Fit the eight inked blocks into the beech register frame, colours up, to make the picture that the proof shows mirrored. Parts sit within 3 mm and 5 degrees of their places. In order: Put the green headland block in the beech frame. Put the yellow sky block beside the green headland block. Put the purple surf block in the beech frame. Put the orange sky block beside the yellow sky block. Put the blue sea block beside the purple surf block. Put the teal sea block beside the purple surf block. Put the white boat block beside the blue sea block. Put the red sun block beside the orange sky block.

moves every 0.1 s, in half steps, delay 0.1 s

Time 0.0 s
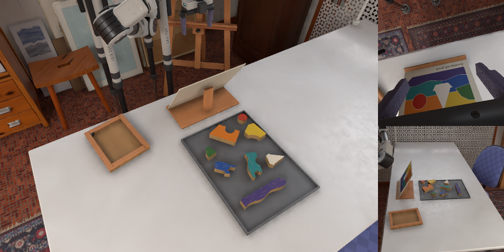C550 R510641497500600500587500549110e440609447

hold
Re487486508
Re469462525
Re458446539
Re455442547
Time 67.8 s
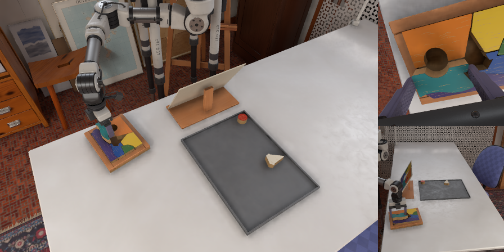C550 R418700416500600500560500420085e421629505

R500506500
R500508500
R500514500
R501518498
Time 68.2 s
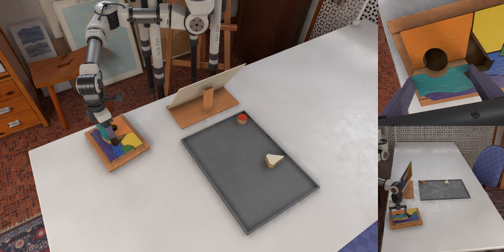C550 R418702417500600500560500420085e421630505

R500518500
R499516502
R497514501
R498512499
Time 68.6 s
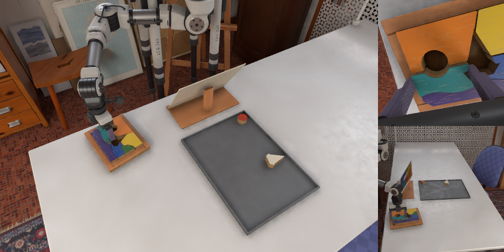C550 R418705417500600500560500420085e421632505

hold
R500502500
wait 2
R500500500500500500510
R500500500500500500507
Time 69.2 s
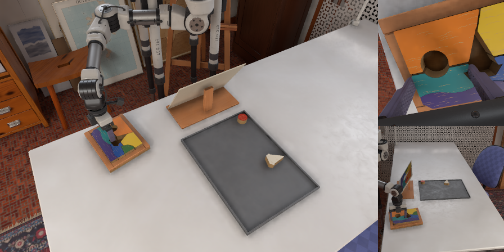C550 R418706416500600500560500420085e421632505

hold
hold
hold
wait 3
R500480500500504500500
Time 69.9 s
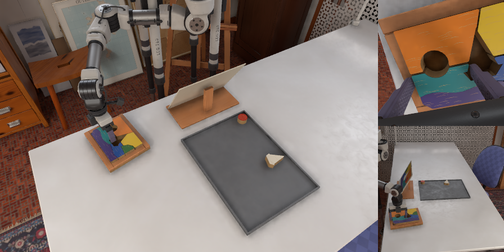C550 R418706416500600500560500420092e421632505

R506458499500506500500
R529444492499510502500
R556448484500514500465
R588464471500516500500
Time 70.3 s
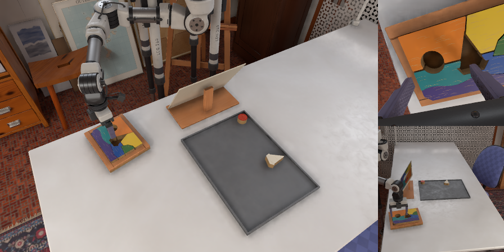C550 R423697415500600500554500416092e421627504

R611480465500516500500
R624492463500516500500
R625498462501516498500
R625500462501516498500
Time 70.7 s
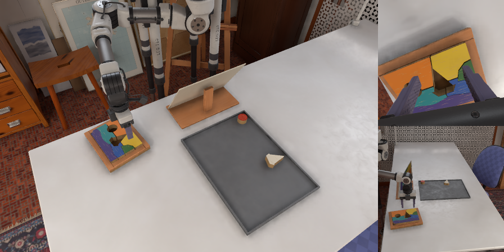C550 R447694407499600500544500410057e423624493

R625500462500516500500
R624500463500516500500
R624500463498516499500
R626500467498516499500
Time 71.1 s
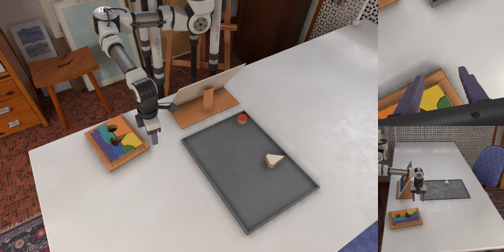C550 R472694399499600500534501406057e428623476

R626500467498516499500
R627500470500516500500
R626500472500516500500e558508411
R626500474500516500500
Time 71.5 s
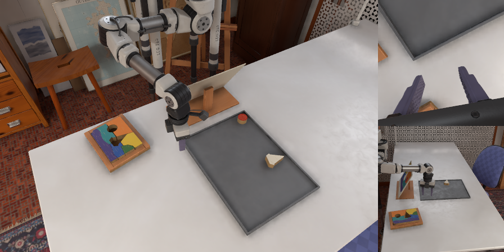C550 R498694393499600500523501403057e438623458

R628500476499516497500
R628500478498516499500
R629500481498516499500
R628500483500516500500
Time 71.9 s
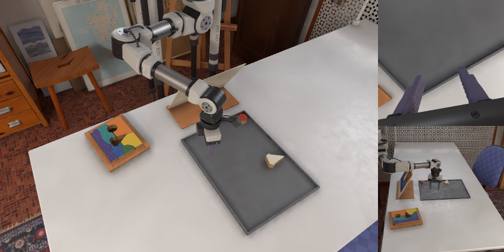C550 R524694388500600500511500401057e453624441

R628500483500516500500
R628500483500516500500
R630500484498516499500
R629500486498516499500
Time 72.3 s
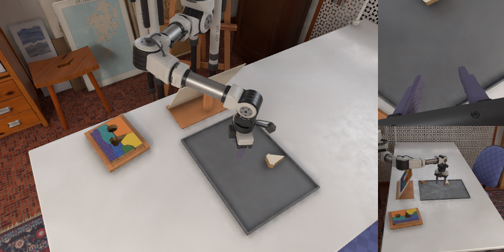C550 R551694384500600501500501400057e474624428

R626502486498514499500
R613508487498514499500
R595516490498516499500
R569522492500514500500
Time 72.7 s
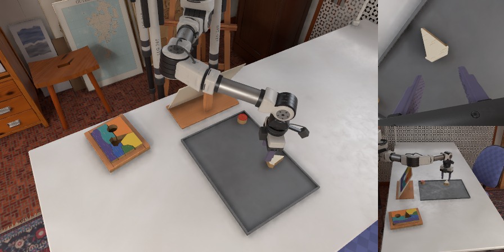C550 R574695381500600500489500401057e494626421

R547522494500510500500
R524514496
hold
hold
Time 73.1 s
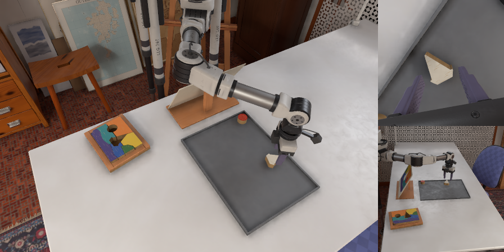C550 R580698380500600500484500401057e501629420

hold
Re499488502
Re508462503
Re516442505
Re521432509
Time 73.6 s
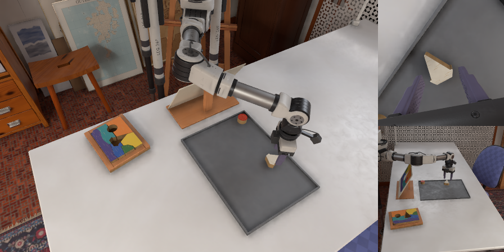C550 R580699380500600500484500401057e502622421

Re524436511
Re527438513
Re526444515
hold
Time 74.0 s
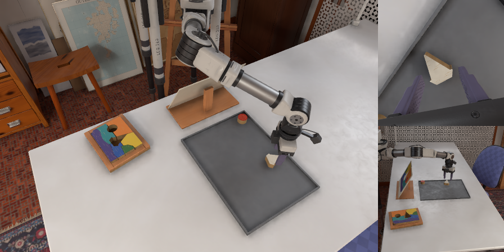C550 R580699380500600500485500401057e507610423

hold
hold
hold
R497520501
